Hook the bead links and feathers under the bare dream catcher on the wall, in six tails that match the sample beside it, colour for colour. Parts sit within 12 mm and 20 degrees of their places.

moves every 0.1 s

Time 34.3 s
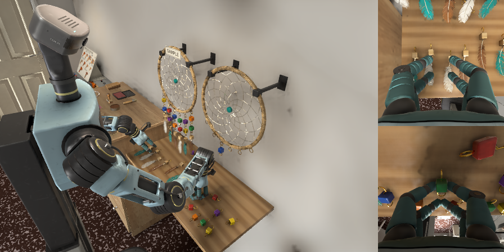C532 R506715432484598487560500420014t519486630i519517631m481506627r481494627e482647372 L445696502543584533558502419029t519523631i519477631m481478631r481522631e345641484

R500492499501500499500t500509497i500484494m500497499r500503499
R501478498503500496500t500508497i500486495m500498499r500502499
R505465496507500491500m500498499r500502499e507501472
R509455494512500484500i500487495m500499499r500501499
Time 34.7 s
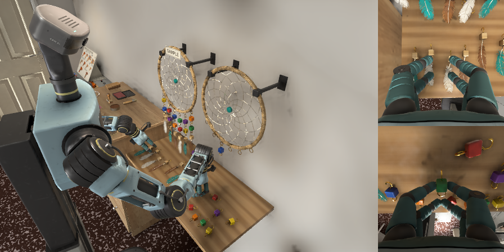C532 R507710433488599490560500420015t519486631i519517631m481507627r481493627e483647368 L445696502543584533558502419029t519523631i519477631m481478631r481522631e345641484

R514451491518500477500t500507498
R517448490522500471500i500488496m500499500r500501500
R519447490524500467500
R520446491525500466500i500487495
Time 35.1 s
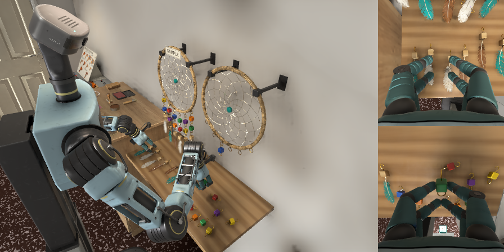C532 R514691430521596516560500420015t519485631i519517631m481507628r481493628e484648350 L445695502543584533558502419029t519523631i519477631m481478631r481522631e345641484

R521446492526499465500i500488496
R523446492526499465500t500506498i500489496m500500499r500500499e492491447
R524447493526499465500i500490497m500501500r500499500e490490452
R525448495526500465500t500505498i500491497m500502500r500498500e489490458
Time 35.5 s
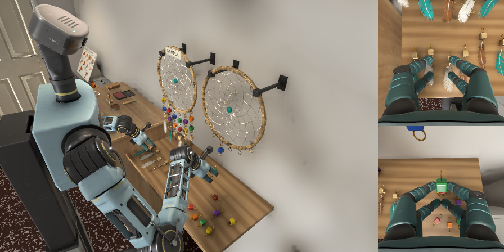C532 R523674429554573542560500420015t519485631i519517631m481508628r481492628e482646333 L445696502543584533558502419029t519523631i519477631m481478631r481522631e345641484

R524453497523500469500i500490497
R522460500519499474500t500507498i500489496m500499500r500501500
R518471502513499481500t500508497i500486495m500496499r500504499
R513483503508500488500t500510497i500484494m500494498r500506498
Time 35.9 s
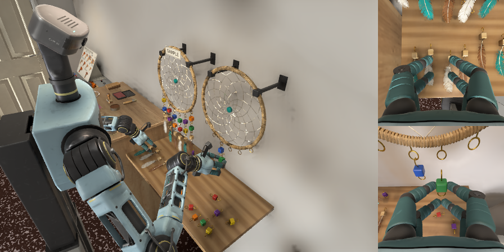C532 R530661429570546554561500421015t519486631i519517631m481507628r481493628e479644325 L445695502543584533558502419029t519523631i519477631m481478631r481522631e345641484

R508492502504500494500m500496498r500504498
Rt500508497i500487495m500498499r500502499
Rt500506497i500489496m500501500r500499500
Rt500505498i500491497m500502501r500498501
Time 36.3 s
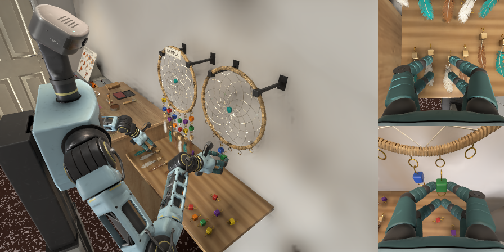C532 R532660430572542555561500421015t519485631i519517631m481507628r481493628e479644325 L445696502543584533558502419029t519523631i519477631m481478631r481522631e345641484

Ri500492497m500503501r500497501
Rt500507498i500488496m500499500r500501500
R500500500t500509497i500486494m500496498r500504498
R503499504i500485494m500495498r500505498
R506499508
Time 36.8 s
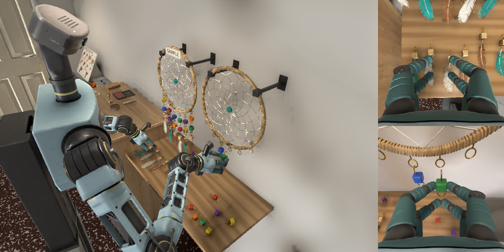C532 R532660430572542555561500421015t519486631i519517631m481507627r481493627e479644325 L445695502543584533558502419029t519523631i519477631m481478631r481522631e345641484

R509499510i500486495m500497499r500503499
R510500509i500487495m500498499r500502499
R510499508i500487496m500499500r500501500
R508500506t500508498i500488496
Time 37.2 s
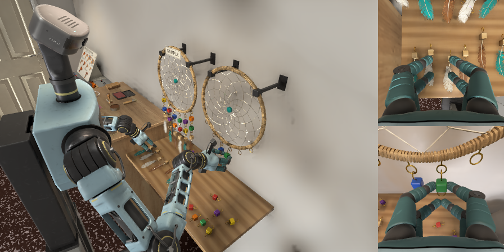C532 R536660434572543555561500421015t519486631i519517631m481507628r481493628e480645329 L445696502543584533558502419029t519523631i519477631m481478631r481522631e345641484

R506501504
R503504502t500507498i500488496m500499500r500501500
R501506500t500506498i500490497m500501501r500499501
R500507499t500504498i500492497m500503501r500497501
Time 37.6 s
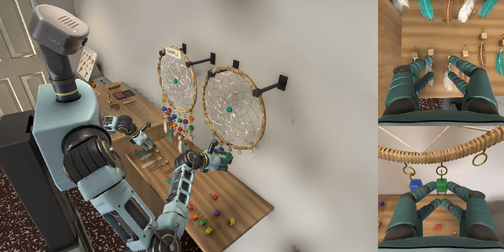C532 R537661435572542555561500421015t519486631i519517631m481508628r481492628e480646330 L445695502543584533558502419029t519523631i519477631m481478631r481522631e345641484

R499507499t500503499i500494498m500505501r500495501
R499506499t500502499i500495498m500505501r500495501e500499499
Rt500503499i500494498
R499502499t499506498i500490497m500498499r500502499
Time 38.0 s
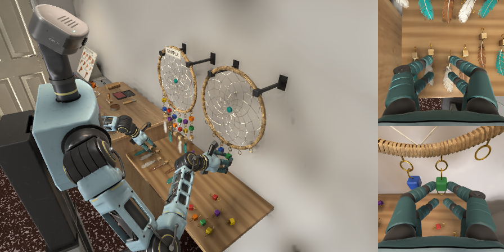C532 R537663435572542555561500421016t519485631i519517631m481512629r481488629e480646330 L445695502543584533558502419029t519523631i519477631m481478631r481522631e345641484

Rt499509497i500485495m500492497r500508497
Rt500511496i500483494m500489496r500511496
Rm500492497r500508497
Rt500509497i500486495m500497499r500503499
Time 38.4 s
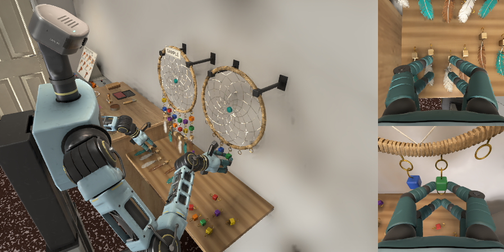C532 R537663435572542555561500421014t519485631i519516631m481506627r481494627e480646330 L445695502543584533558502419029t519523631i519477631m481478631r481522631e345641484

Rt500505499i500493498m500499500r500501500
Rt499500500i500500499m500501500r500499500
R500499500t500498500i500502500m500502500r500498500
Rt500496500i500504500m500504500r500496500
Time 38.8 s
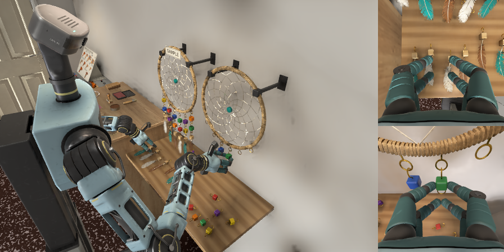C532 R537663435572542555561500421018t518484631i519519631m481508628r481492628e480646330 L445696502543584533558502419029t519523631i519477631m481478631r481522631e345641484

R498499499t500499500i500501500m500501500r500499500
R496499497t500498500i500502500m500503500r500497500
R492500494t500493500i500505500m500511502r500489502
R487500489499500501500m500513503r500487503
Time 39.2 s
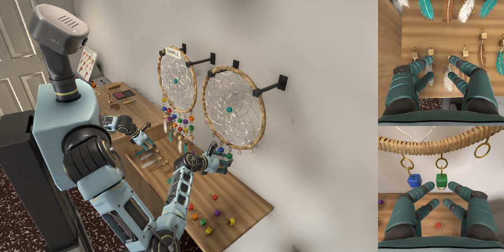C532 R536663434572542555561500421027t518479632i519522631m481514629r481486629e480646329 L445696502543584533558502419029t519523631i519477631m481478631r481522631e345641484

R483505483496500504500m500512503r500488503
R481512478491501510500m500508502r500492502
R484521474484502517500i500501500
R489529473477502524500m500503500r500497500e516488501
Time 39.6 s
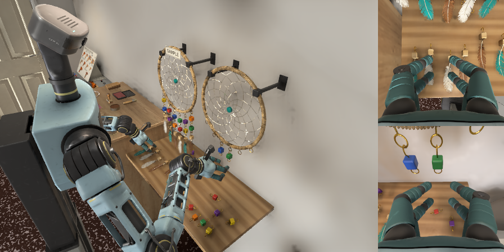C532 R531668427567556549560498420033t518475631i519525631m481524631r481476631e479644325 L445695502543584533558502419029t519523631i519477631m481478631r481522631e345641484

R494535472473502529500e522488510
R497538472470502532500r500499500
R498540473469502534500
R499539474469501535500
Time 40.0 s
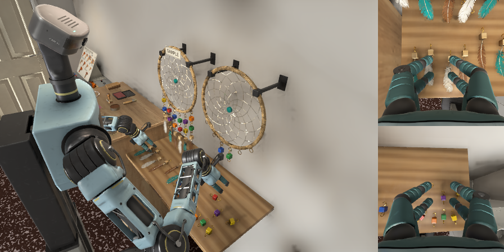C532 R530682417542588523560492420033t518475631i519525631m481525631r481475631e486641330 L445695502543584533558502419029t519523631i519477631m481478631r481522631e345641484

R499539475469501535500
R500539476470501534500
R500537478473501532500
R501535481477501527500
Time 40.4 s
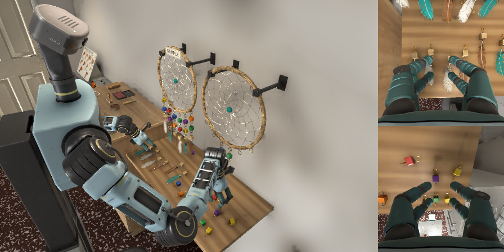C532 R529695409506599491563489423033t518475631i519525631m481525631r481475631e491641344 L445695502543584533558502419029t519523631i519477631m481478631r481522631e345641484

R500527486483501520500
R500519491489501512500
R499510495
R499505497498500502500
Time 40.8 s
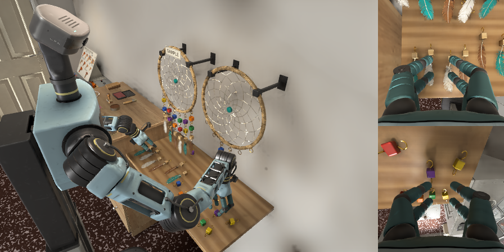C532 R529702406492597478564488424033t518475631i519525631m481525631r481475631e493640353 L445696502543584533558502419029t519523631i519477631m481478631r481522631e345641484

hold
R500500499
hold
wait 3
R499507499
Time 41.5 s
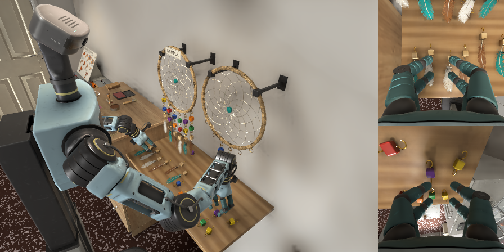C532 R529702406492597478564488424033t518475631i519525631m481525631r481475631e493640354 L445696502543584533558502419029t519523631i519477631m481478631r481522631e345641484

R498514500500501500500
R498519500
R499519500
R499517499
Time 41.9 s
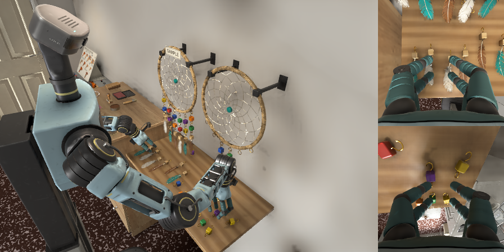C532 R529707406491597477563488424033t518475631i519525631m481525631r481475631e492641355 L445696502543584533558502419029t519523631i519477631m481478631r481522631e345641484

R498514499
R497511501
R496508503
R494508505501500501500t500498500
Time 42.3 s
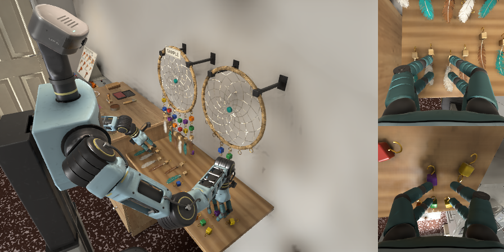C532 R529710406492597478563488423030t518478630i519525631m481525631r481475631e491642356 L444695502543584533558502419029t519523631i519477631m481478631r481522631e345641484

R493509507503500503500t500496501e500501504
R491510510504500504500t500493502
R490510511505500505500t501490503
R491510510505500505500
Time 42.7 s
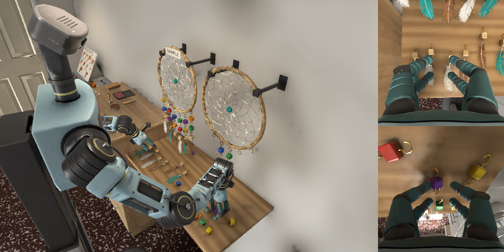C532 R526712409489598482564493423033t518475631i519525631m481525631r481475631e491642357 L445696502543584533558502419029t519523631i519477631m481478631r481522631e345642484

R492507508505500504500t500499500
R493504505504500503500t500502500
hold
hold
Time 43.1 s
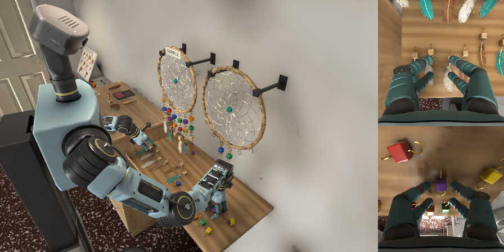C532 R524715412484598486564499423035t519473632i519525631m481525631r481475631e490643358 L445695502543584533558502419029t519523631i519477631m481478631r481522631e345641484

Rt500507499i500494499m500495500r500506500
R500500499t500512499m500489500r500511500
Rt500506500i500495500m500490500r500507500
Rt500505500i500496500m500495500r500505500
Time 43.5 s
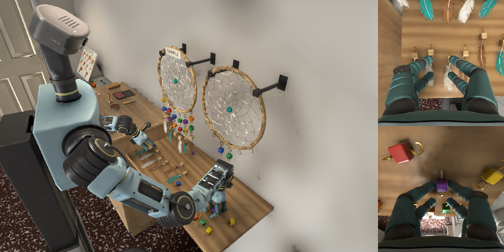C532 R524715412484598487564500423021t519483631i519520631m481517631r481482631e490643358 L445696502543584533558502419029t519523631i519477631m481478631r481522631e345641484

Rt500503500i500496500m500497500r500503500
Ri500495500
Rt500504498i500494498m500493498r500506498
Rt500511495i500483493m500483493r500516493
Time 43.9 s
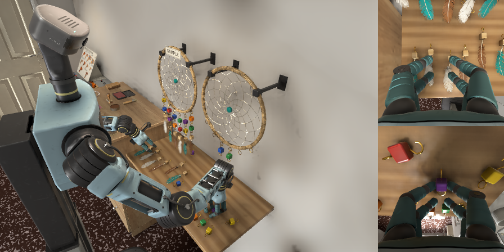C532 R524715412484598487564500423017t519484631i519518631m481514631r481486631e490643358 L445695502543584533558502419029t519523631i519477631m481478631r481522631e345641484

Rt500516493i500476489m500477489r500523489
Rt500513495i500479491m500484492r500517492
Rm500489494r500511494
Rt500511496i500482493m500491496r500509496
Rt500510497i500483494m500493497r500508497
Rt500509497i500484494m500494497r500507497
Ri500485494m500495497r500506497
Rt500507497i500488495m500496498r500504498
Rt500506498i500489496m500498499r500502499
R500492499501500498500i500491497m500499500r500501500
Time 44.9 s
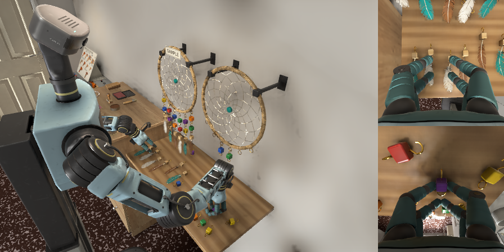C532 R524715412484598487564500423015t519485631i519517631m481506628r481493628e490643358 L445696502543584533558502419029t519523631i519477631m481478631r481522631e345641484

R500478499503500496500
R502464500507500490500t500506498
R504453500512501484500
R506447500517501477500
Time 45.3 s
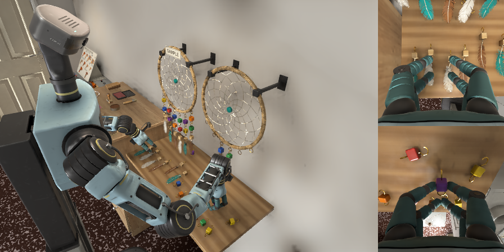C532 R525704413496600496563499423015t519485631i519517631m481507628r481493629e490643350 L445696502543584533558502419029t519523631i519477631m481478631r481522631e345641484

R507444501522501471500t500505499i500491497m500499500r500500499
R508443502525501468500i500492497e489491442
R509442503526501466500t500504499
R511441504527501466500i500493497m500501500r500499500
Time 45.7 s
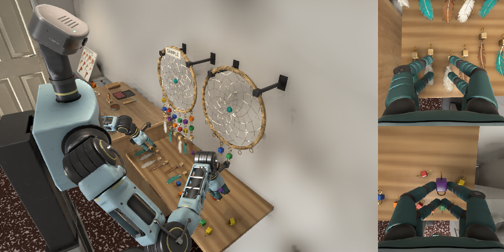C532 R529685414531592522562498421015t519485631i519517631m481507629r481492628e487641332 L445695502543584533558502419029t519523631i519477631m481478631r481522631e345641484

R511442505527500466500t500504499i500494498r500499501
R513442506527500466500t500503499m500502500r500498501
R513443507526500466500t500504499r500499501
R514449508524500469500
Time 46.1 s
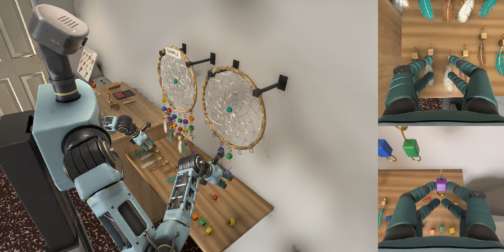C532 R534666417561564546561499421016t519485631i519517631m481509629r481491629e481638319 L445695502543584533558502419029t519523631i519477631m481478631r481522631e345641484

R514458509520500475500t500505498i500493498m500499500r500501500e487501488
R512470509514499482500r500502499
R510482507508500489500
R506491505504500494500t500504499
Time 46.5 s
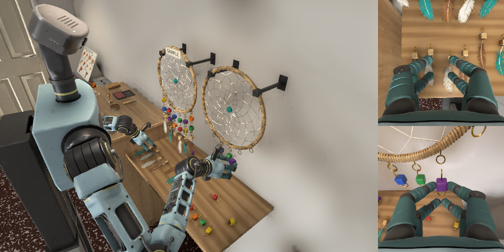C532 R539656420571544555561500421015t519485631i519517631m481508629r481492629e478639316 L445695502543584533558502419029t519523631i519477631m481478631r481522631e345641484

hold
hold
hold
hold
R502500502t500503499i500494498m500501500r500499501
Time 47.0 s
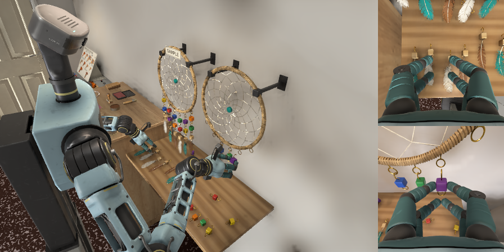C532 R539656420572542555561500421016t519485631i519517631m481508629r481492628e478640317 L445695502543584533558502419029t519523631i519477631m481478631r481522631e345641484

R506500505r500498501
R509500508
R510500509m500501501
R509500508
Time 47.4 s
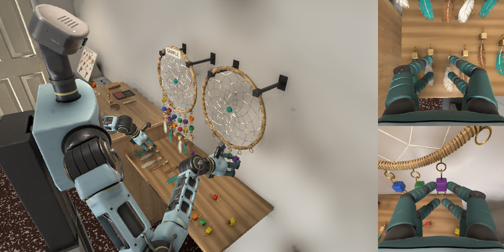C532 R542656423572542555561500421016t519485631i519517631m481509629r481491629e479641320 L445695502543584533558502419029t519523631i519477631m481478631r481522631e345641484

R508500506t500504499i500493498m500499500r500501500
R506501504
R504503502
R501506501t500503499i500495498m500501500r500499500
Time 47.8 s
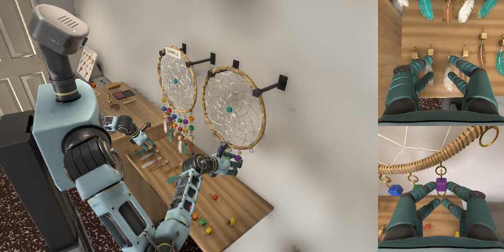C532 R545657424572542555561500421016t519485631i519517631m481508629r481491629e480642322 L445695502543584533558502419029t519523631i519477631m481478631r481522631e345641484

R499507500t500502499i500496499m500502501r500498501
R498507499i500497499m500503501r500497501
R498506499m500503501
R499504499t500503499i500495499m500501500r500499500
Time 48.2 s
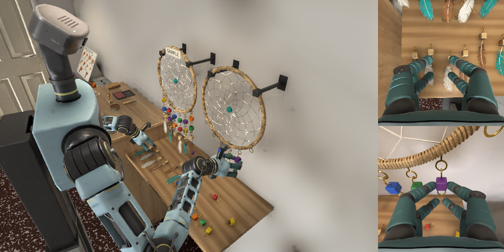C532 R544659424572542555561500421016t519485631i519518631m481511630r481489630e479642322 L445695502543584533558502419029t519523631i519477631m481478631r481522631e345641484

Rt500505499i500492498m500497499r500503499
Rt500506498i500490497m500495498r500505498
Rm500495498r500505498
Rt500505498i500492497m500498499r500502499
Rt500504499i500494498m500501500r500499500
Rt500502499i500497499m500501500r500499500
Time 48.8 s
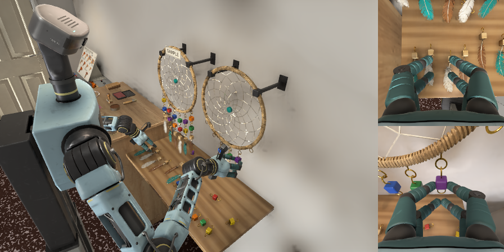C532 R545659424572542555561500421015t519485631i519517631m481507629r481492629e479643322 L445695502543584533558502419029t519523631i519477631m481478631r481522631e345641484

Rt500501500i500499500m500499500r500501500
Rt500498500i500502500m500502500r500498500
Rt500496500i500504500m500504500r500496500
R498499499t500498500i500501500m500502500r500498500
